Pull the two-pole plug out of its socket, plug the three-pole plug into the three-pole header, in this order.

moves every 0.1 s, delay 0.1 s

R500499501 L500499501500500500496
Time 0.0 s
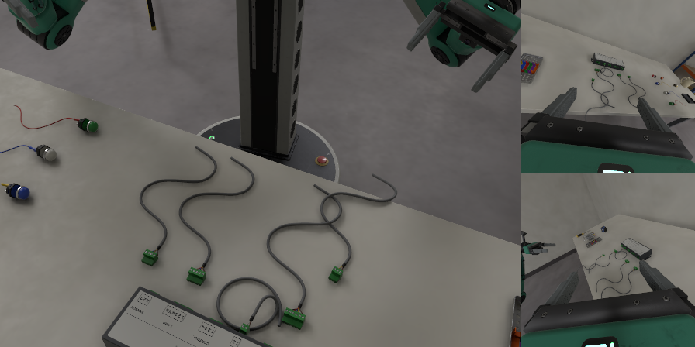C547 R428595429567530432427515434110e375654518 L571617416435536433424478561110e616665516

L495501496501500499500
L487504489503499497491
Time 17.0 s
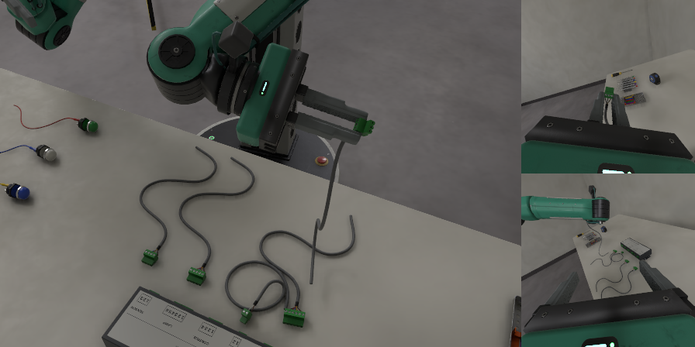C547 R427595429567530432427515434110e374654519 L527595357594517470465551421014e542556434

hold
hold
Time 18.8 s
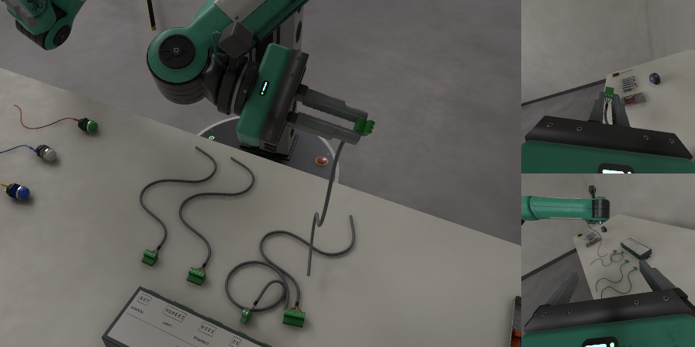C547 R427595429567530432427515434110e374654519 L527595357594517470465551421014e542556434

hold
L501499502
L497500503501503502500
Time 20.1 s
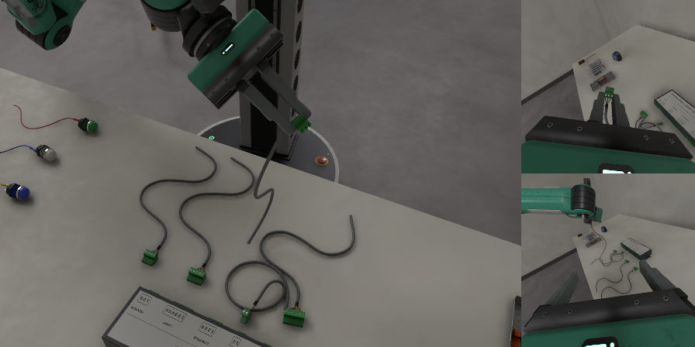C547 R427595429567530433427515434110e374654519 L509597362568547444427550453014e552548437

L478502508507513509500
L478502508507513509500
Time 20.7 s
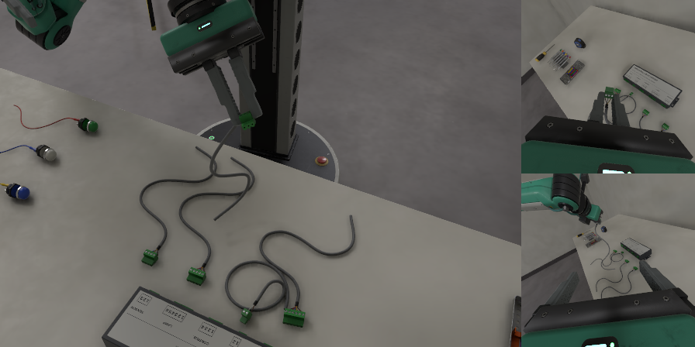C547 R427595429567530433427515434110e374654519 L493600367534570437407536490014e561547437

L477510507507514509500
L477513506508513509500
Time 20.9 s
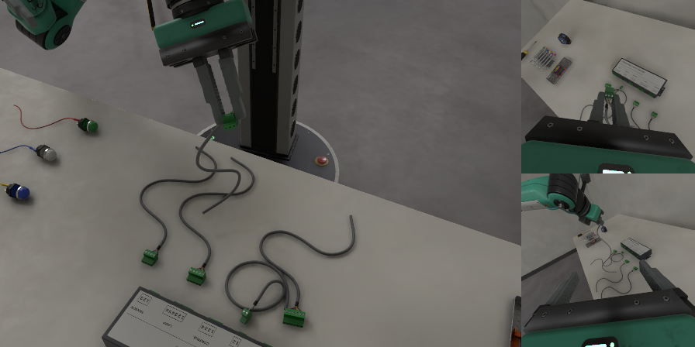C547 R427595429567530432427515434110e374654519 L489601368525574437405531499014e561548437

L477518505508513509500
L477525503509513509500
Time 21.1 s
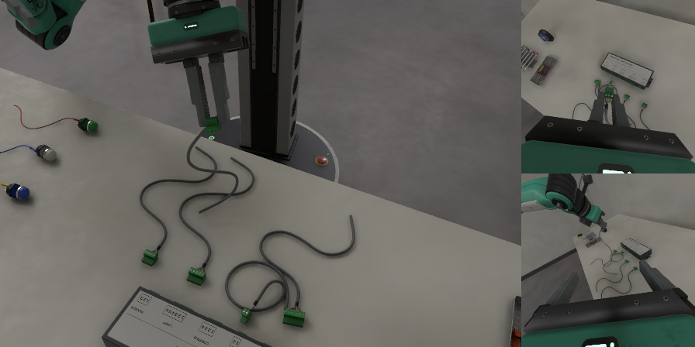C547 R427595429567530432427515434110e374654519 L482605369511580441404523513014e563553435

L478533500509513508500
L482542496508510506500
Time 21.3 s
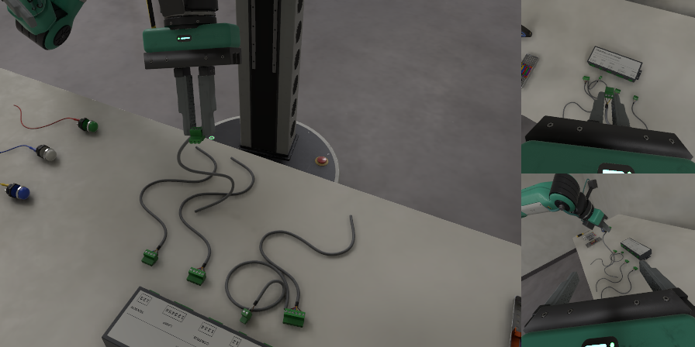C547 R427595429567530432427515434110e374654519 L478610370503583445404518521014e564555434

L486549493508507504500
L488551491507506502500e485530492
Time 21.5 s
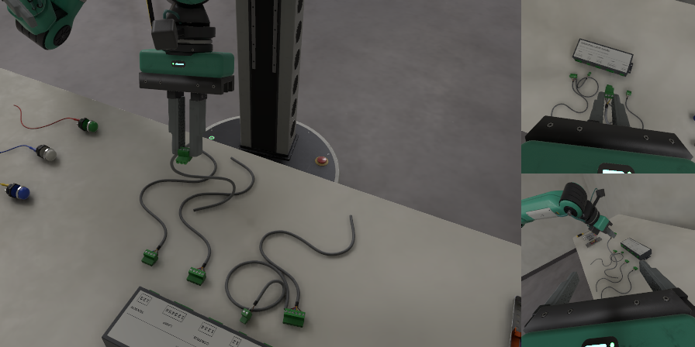C547 R427595429567530432427515434110e374654519 L474619369495587450405512530014e563562432

L491551490506505501500
L491551490506504501500
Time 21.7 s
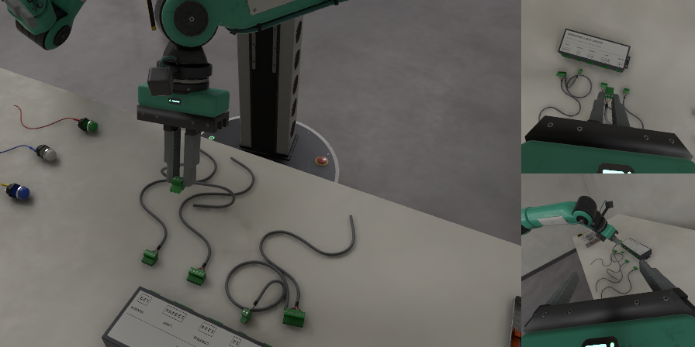C547 R427595429567530432427515434110e374654519 L471631366491589456407508535014e560568431

L491551489506504502500
L492550490506505502500
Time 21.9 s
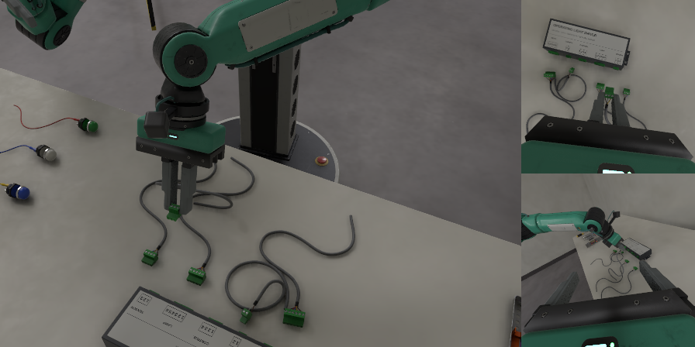C547 R427595429567530432427515434110e374654519 L469643364490591461408506538014e556576429

L492547490505504501500
L492538489503503501500
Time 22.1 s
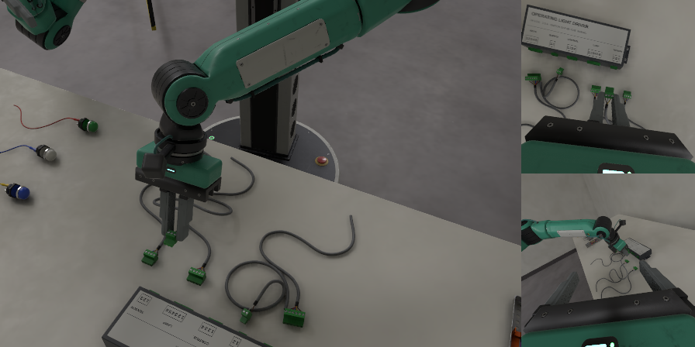C547 R427595429567530432427515434110e374654519 L466657360487594467410502543014e550587428

L493529488502502500500
L494517489
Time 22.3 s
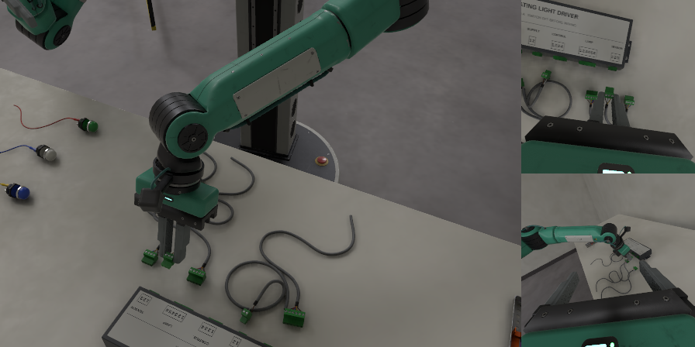C547 R427595429567530432427515434110e374654519 L465665358486594470411501545014e545593429

L495508491
L498501495
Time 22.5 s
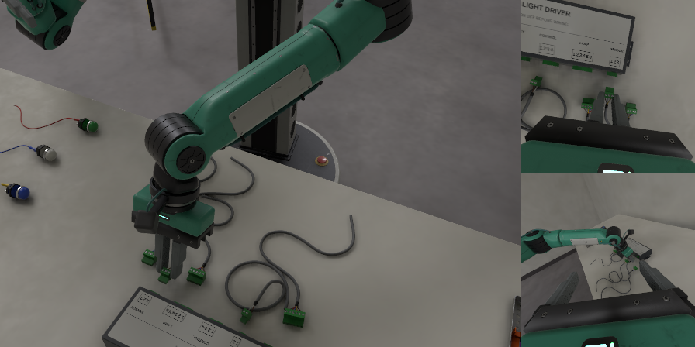C547 R427595429567530432427515434110e374654519 L463668356486595471411501545014e543594429

hold
hold
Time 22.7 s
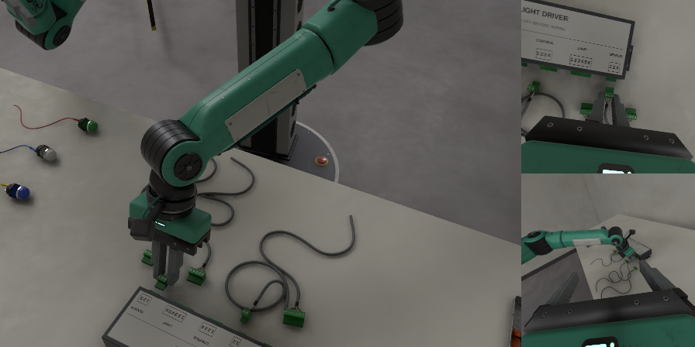C547 R427595429567530432427515434110e374654519 L463669354486594470411501545014e541595429

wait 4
L501499502
hold
L502499501
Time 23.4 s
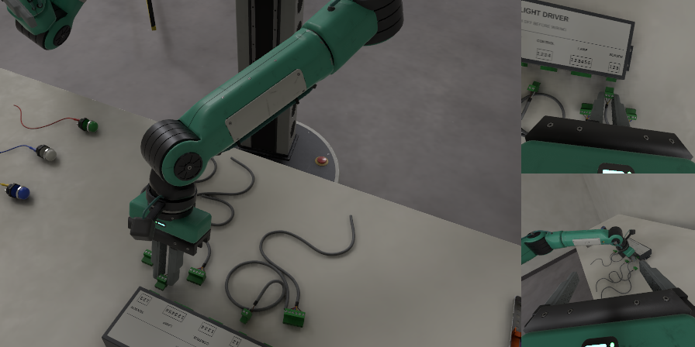C547 R427595429567530432427515434110e374654519 L463669354486594470411501545014e541595429

hold
L501499501
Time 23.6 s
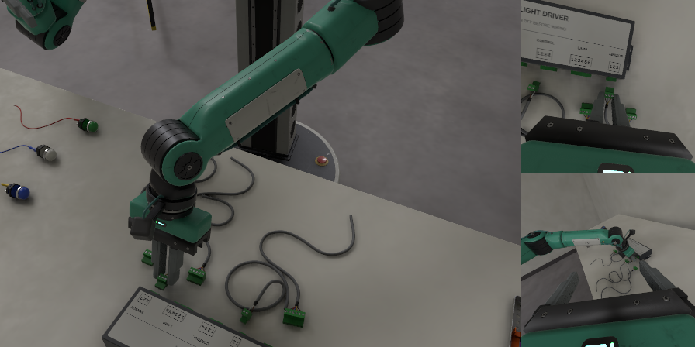C547 R427595429567530432427515434110e374654519 L463669354486594470411501545014e541595429

hold
L500498500500500501500
L499497498499500501500
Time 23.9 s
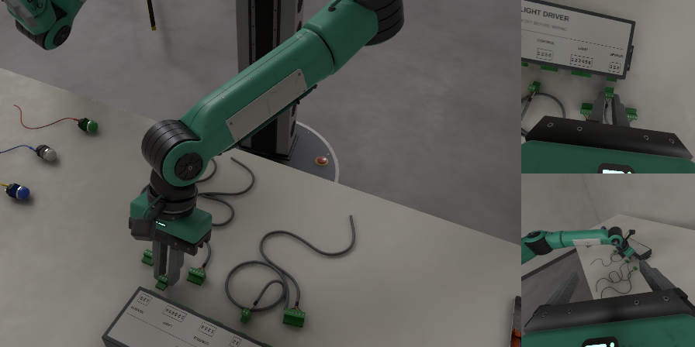C547 R427595429567530432427515434110e374654519 L463669354486594470411501545014e541595429

L499497497
L499497498
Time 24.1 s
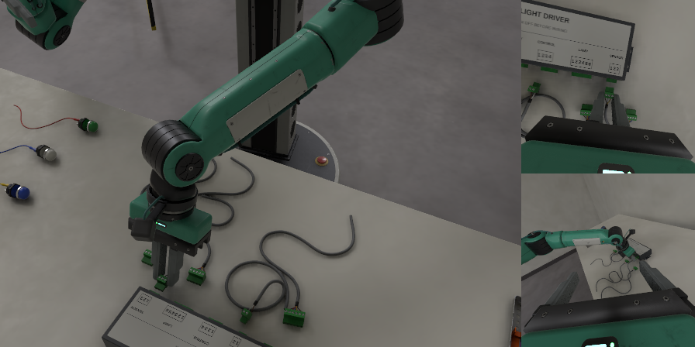C547 R427595429567530432427515434110e374654519 L462668353485594470411500545014e540595430

L499497498
L499498498
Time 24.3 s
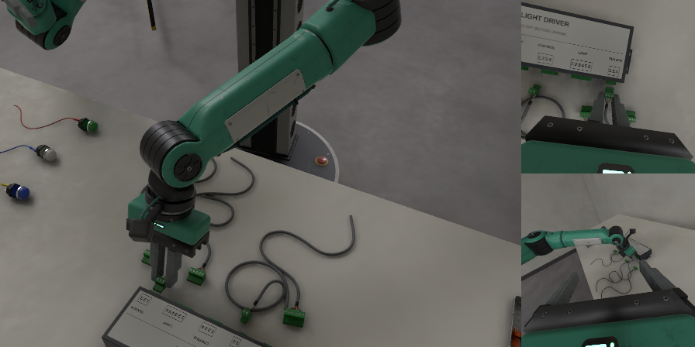C547 R427595429567530432427515434110e374654519 L462668353485594470411500545014e539595430

L499499498
L500499498
